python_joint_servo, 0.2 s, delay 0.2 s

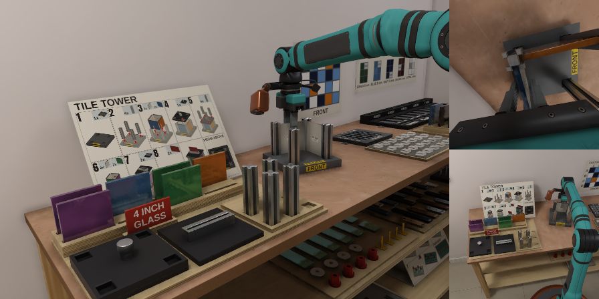R joints 0 10 89 0 81 -83, 758 1 101, 0 0 -100, -99 11 0, 26. Base. Camera -189 709 371, 87 -42 -27, -45 -89 -5
arm.servo_j([-0.002, 0.170, 1.557, 0.000, 1.412, -1.456])
arm.gripper.move(0.026)
base.move(0.000, 0.000, 0.000)

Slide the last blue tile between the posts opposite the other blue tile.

arm.servo_j([-0.001, 0.168, 1.548, 0.000, 1.422, -1.457])
